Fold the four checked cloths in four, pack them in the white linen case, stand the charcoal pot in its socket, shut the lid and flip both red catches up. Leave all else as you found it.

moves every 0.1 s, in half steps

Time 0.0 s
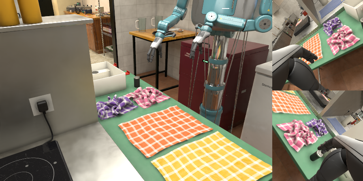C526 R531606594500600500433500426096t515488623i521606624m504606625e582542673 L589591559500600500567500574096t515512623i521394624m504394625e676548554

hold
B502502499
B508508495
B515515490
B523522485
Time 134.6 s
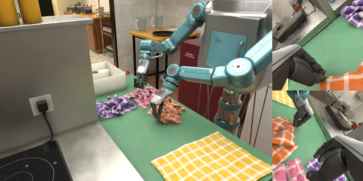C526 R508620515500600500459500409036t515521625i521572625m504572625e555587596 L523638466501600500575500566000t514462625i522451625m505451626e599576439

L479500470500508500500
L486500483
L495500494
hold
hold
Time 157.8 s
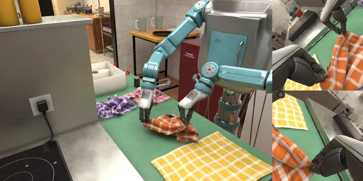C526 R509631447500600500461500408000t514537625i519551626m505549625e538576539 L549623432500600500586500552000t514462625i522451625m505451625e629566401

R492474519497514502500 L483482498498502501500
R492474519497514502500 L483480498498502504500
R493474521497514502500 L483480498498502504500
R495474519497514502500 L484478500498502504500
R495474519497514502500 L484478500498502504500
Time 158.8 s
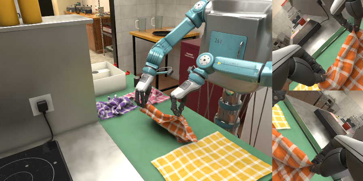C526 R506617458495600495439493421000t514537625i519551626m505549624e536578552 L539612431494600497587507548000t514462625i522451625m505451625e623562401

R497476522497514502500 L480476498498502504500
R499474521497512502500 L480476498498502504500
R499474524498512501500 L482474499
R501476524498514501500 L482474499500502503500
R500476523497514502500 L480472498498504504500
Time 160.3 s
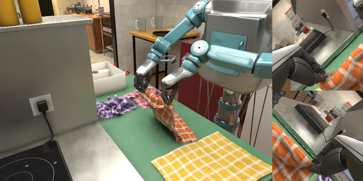C526 R506605470489599492423486438000t514537625i519551626m505549624e535579560 L529599430488599494589514544000t514462625i522451625m505451625e618557401

hold
hold
hold
R497482500498500501500 L496484498498500501500
R494466499497500502500 L495466497497500505500e496480495
R492458499497500505500 L493458498498500507500
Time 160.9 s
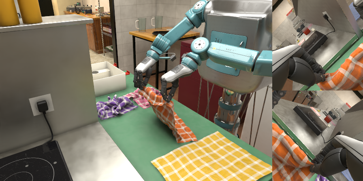C526 R505600470488599490423484438000t514537625i519551626m505549624e535578560 L529594429485599493588516544000t514462625i522451625m505451625e617555401

R493460498497502505500 L493460498497500505500
R492460496497502505500 L493460498497500505500
R492458496494500505500 L493458498497500505500
R493458498494500505500 L493460498498500507500
R492458499497502505500 L494460499498502507500
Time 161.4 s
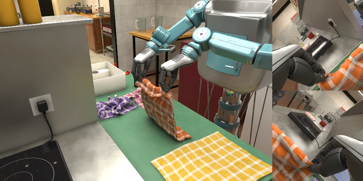C526 R502589469483597486424478439000t514537625i519551626m505549624e533575559 L527584429480598490587522543000t514462625i522451625m505452625e616551400

R493460498497502505500 L493458498497500505500
R495460497497500505500 L493460498497500505500
R493460498497500505500 L493462498497500505500e496478495
R492458499497500505500 L495460497498500507500
R493458498497502505500 L495460497498500507500
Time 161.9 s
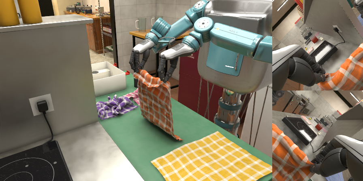C526 R500578468478596483425472441000t514537625i519551626m505549624e530572557 L525573428475596488586528543000t514462625i522451625m505452625e615546399

R493460498497502505500 L493460498497500505500
R493460498495500504500 L493460498497500505500
R492458499494500505500 L493458498497500505500
R493458498495500507500 L493460498498500507500
R492460496497502505500 L493460498496500508500
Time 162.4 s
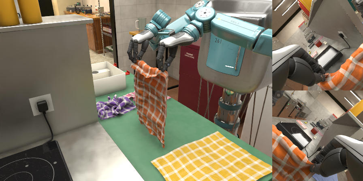C526 R498567467473594479426466442000t514537625i519551626m505549624e528568555 L523562427470594485584534542000t514462625i522451625m505452625e614542399

R492460496497502505500 L493460498495500507500
R493462498497502505500 L493462498497500505500m500506497
R497476500 L496476498
R500492500
hold
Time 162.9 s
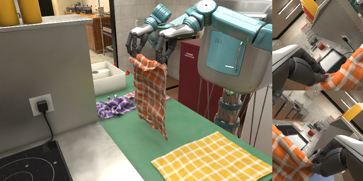C526 R497561467471593478426463444000t514537625i519551626m505549624e527565553 L522556427467593483583537541000t514462625i522452625m505452625e613539400

hold
hold
hold
hold
hold
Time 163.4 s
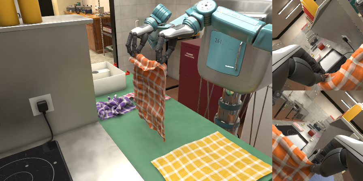C526 R497561467471593478426463444000t514537625i519551626m505549624e527565553 L522556427467593483583537541000t514462625i522452625m505452625e613539400

hold
hold
hold
hold
hold
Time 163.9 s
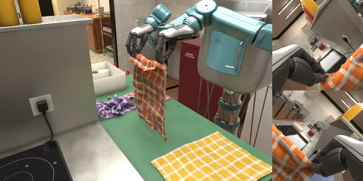C526 R497561467471593478426463444000t514537625i519551626m505549624e527565553 L522556427467593483583537541000t514462625i522452625m505452625e613539400

hold
hold
hold
hold
hold
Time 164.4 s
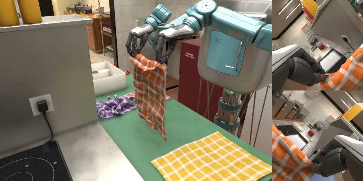C526 R497561467471593478426463444000t514537625i519551626m505549624e527565553 L522556427467593483583537541000t514462625i522452625m505452625e613539400

hold
hold
hold
R496500498 L496500498
R477502487 L480502488e497494502
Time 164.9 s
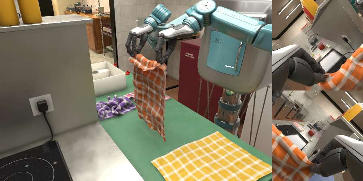C526 R496561467471593478426463444000t514537625i519551626m505549624e527565553 L521556426467593483583537541000t514462625i522452625m505452625e613539400

R460504478 L461504477e491496507
R453508476 L455506472e487500510
R457512478 L457512475500502500500e489504509
R464512480498498501500 L465514479e492504506
R472514484 L472516484e491504507
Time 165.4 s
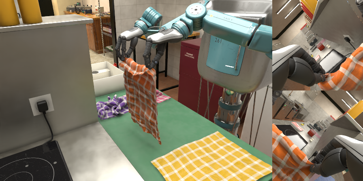C526 R486564461471593477426463443000t514537625i519551626m505549624e527563550 L511558420467593484584537541000t514462625i522452625m505452625e610539402

R479518489498500501500 L480516488
R485520494 L485518491
R493522498 L493522495
R500524500502500499500 L500526500
R505532503 L505532503502500499500
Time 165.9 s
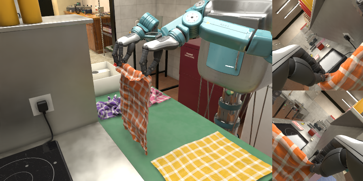C526 R483570460471593478426463443000t514537625i519551626m505549624e528565549 L508564419467593484584537540000t514462625i522452625m505452625e609541403

R509538505500500497500 L509536505502500496500
R511538507502500496500 L511538507502500496500
R513536507 L513536507
R515532509503500498500 L515534509502500496500
R516530510502500496500e503510513 L517530509502500496500
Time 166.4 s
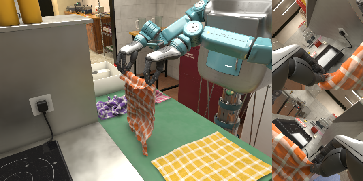C526 R487579462473594479425466443000t514537625i519551626m505549624e530570552 L512574421470594485585533541000t514462625i522452625m505452625e611546403

R517528509502500496500 L519528511502500496500
R519528511502500496500 L519526511502500496500
R523526513505500496500 L520524512502500496500e509506495
R524524514505500496500 L521524514502500496500e509504495
R524524514502500496500 L525524516502500496500
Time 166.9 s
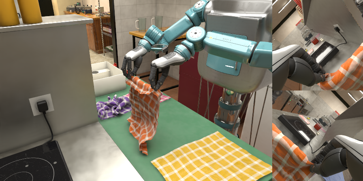C526 R492586465477596482424471442000t514537625i519551626m505549624e531573556 L517581424473595487586530542000t514462625i522452625m505452625e613549402

R525522516502500496500 L527524515502500496500
R526522517 L527522515502500496500
R526522517503500498500 L526522517502500496500
R528524516503500495500 L529522518502500496500
R528522516503500495500 L529522518502500496500
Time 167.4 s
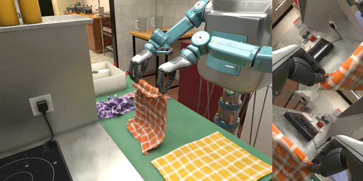C526 R500592469480597484423474441000t514537625i519551626m505549624e534577560 L525587429476596489587526542000t514462625i522452625m505452625e617552401

R528522516 L528522516502500496500
R528520516503500498500 L528522516502500496500
R529522518503500498500 L528522516502500496500
R528522516502500496500 L528522516502500496500
R528522516503500495500 L526522517503500495500e506504498
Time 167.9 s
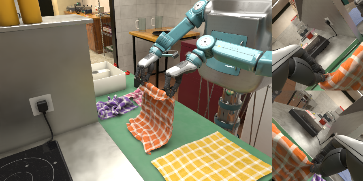C526 R507598474483597486423478441000t514537625i519551626m505549624e537580564 L532593433480597490588523542000t514462625i522452625m505452625e620556400

R525520516 L526522517
R525522516503500498500 L525520516502500496500
R525522516502500496500e508506517 L527524515502500496500
R527522515502500496500e508506517 L527522515502500496500
R525522516503500498500e508508514 L525522516
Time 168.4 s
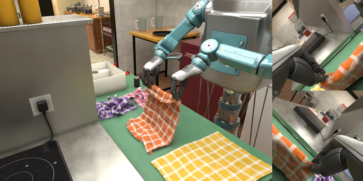C526 R514604478486598488422481440000t514537625i519551626m505549624e539583569 L539598437483598492588519543000t514462625i522452625m505452625e622558400

R527524515503500498500e511510514 L525522516502500496500
R525522516502500496500 L525522516502500496500
R525520516502502496500 L527522515502500496500
R526522517503500498500 L527522515
R528522516503500498500 L527522515502500496500
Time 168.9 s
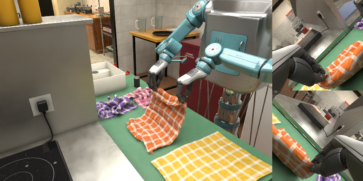C526 R521610483488599491422485440000t514537625i519551626m505549624e542585573 L546604441486599494589516543000t514462625i522451625m505452625e625562400

R527520515 L525520516
R525520516502500496500 L526520517502500496500
R525522516502500496500 L526522517502500496500
R526522517503500498500 L525520516502500496500
R528520516503500498500 L527522515e504508502
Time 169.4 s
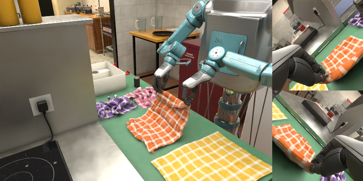C526 R528615487490599492421488440000t514537625i519551626m505549624e546588576 L553610446489599495589512543000t514462625i522451625m505452625e627566401

R528520516502500496500 L528520516500500497500
R527522515502500496500 L526520517502500496500
R525520516503500498500 L526520517502500496500
R525518516503500498500 L525520516502500496500
R516512510 L516512508
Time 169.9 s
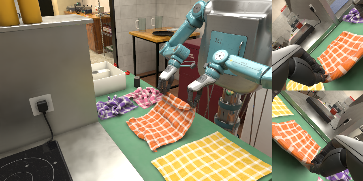C526 R535620491493600495421491439000t514537625i519551626m505549624e550590580 L560615450492600496590509544000t514462625i522451625m505452625e629569402

hold
hold
hold
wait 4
R503500500 L501500502
R509504505 L508504507
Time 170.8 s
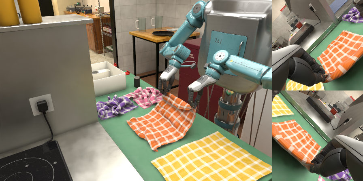C526 R536620491493600495421491439000t514537625i519551626m505549624e550590580 L561615450492600496590509544000t514462625i522451625m505452625e629569402

R517508509e503498510 L517510512500500497500
R521510514502500499500 L521512514
R521510514 L521512514
R523510513 L520512512502500499500
R521510511500500497500 L521510514
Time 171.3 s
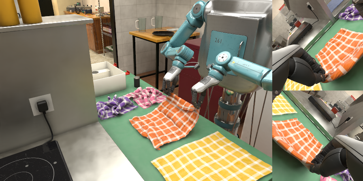C526 R541623495494600495421492439000t514537625i519551626m505549624e552591583 L566618454493600497590507544000t514462625i522451625m505452625e631571403

R520510512 L523510513500500497500
R520510512502502499500 L523512513
R523510513503502498500 L520512512500500497500
R521508511 L517510512e500504503
R513504507 L512506509
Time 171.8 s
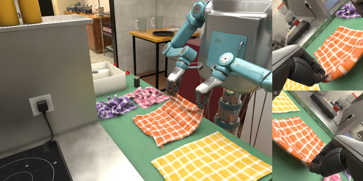C526 R547625498496600497420495440000t514537625i519551626m505549624e555592586 L571621457495600497590506544000t514462625i522451625m505452625e632574404

hold
hold
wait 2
R491494495 L489494493
R480490488 L480486488
R476488486 L475484484
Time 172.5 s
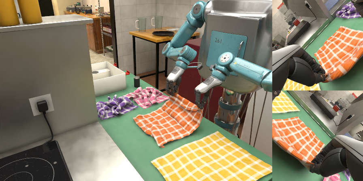C526 R545624497496600497420495440000t514537625i519551626m505549624e554592585 L570620456495600497590506544000t514462625i522451625m505452625e631573404

R476488486 L475486484
R476488486 L478486485
R477490487 L478488485
R477492487 L476490486502498499500
R477492487 L476492486
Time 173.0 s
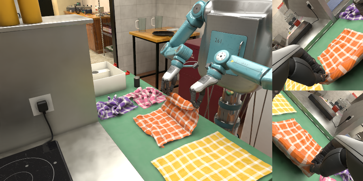C526 R539622493496600497420495440000t514537625i519551626m505549624e551591581 L563616452496600498590505544000t514462625i522451625m505452625e629570403

R477494487 L476494486500500500500
R479496486 L476494486
R479498486e486492488 L476496486e492488496
R479498486 L476498486e492488496
R480500488 L478502485e493490498
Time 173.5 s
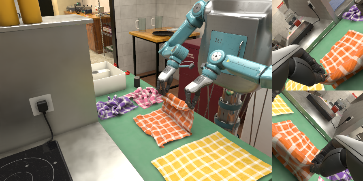C526 R533621490496600497420495440000t514537625i519551626m505549624e548589578 L557615448496600498590505544000t514462625i522451625m505452625e627568402

R480502488 L477502487502500499500
R479504489 L476504486
R479506489502500499500 L476508486
R480508488 L478510485
R480510488 L476512486500500500500
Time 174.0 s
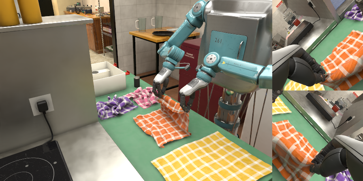C526 R528622486497600497420496440000t514537625i519551626m505549624e546589575 L551617444497600498590504544000t514462625i522451625m505452625e626567402

R481512489 L476512486500500497500
R481512489502500499500 L476514486
R480512488 L476516486
R480514488 L479516486
R481514489 L479516486
